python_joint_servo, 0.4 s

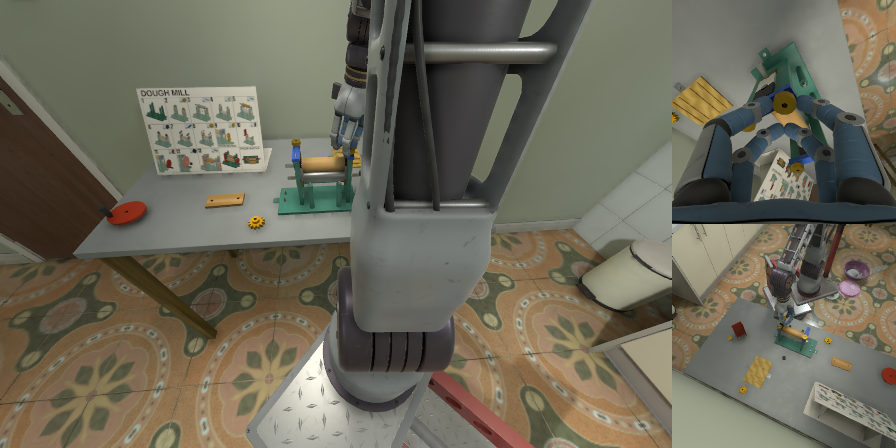R joints 51 5 117 11 54 -160, 617 -317 193, 17 4 -99, -22 98 0, 25, tips 18 -20 147, 18 21 147, -18 7 147, -18 -7 147. Torso joints 308. Base. Head -51 47. Camera 291 128 480, 43 -53 -73, -78 -62 0
arm.servo_j([0.891, 0.095, 2.039, 0.192, 0.942, -2.792])
arm.gripper.move(0.025)
arm.move_thumb(0.018, -0.020, 0.147)
arm.move_index(0.018, 0.021, 0.147)
arm.move_middle(-0.018, 0.007, 0.147)
arm.move_ring(-0.018, -0.007, 0.147)
torso.move(0.308)
base.move(0.000, 0.000, 0.000)
head.move(-0.898, 0.817)

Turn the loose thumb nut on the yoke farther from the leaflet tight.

arm.servo_j([0.886, 0.083, 2.052, 0.172, 0.908, -2.578])
arm.gripper.move(0.006)
arm.move_thumb(0.018, -0.005, 0.141)
arm.move_index(0.018, 0.000, 0.138)
arm.move_middle(-0.018, -0.012, 0.136)
arm.move_ring(-0.018, 0.011, 0.137)
head.move(-0.895, 0.817)
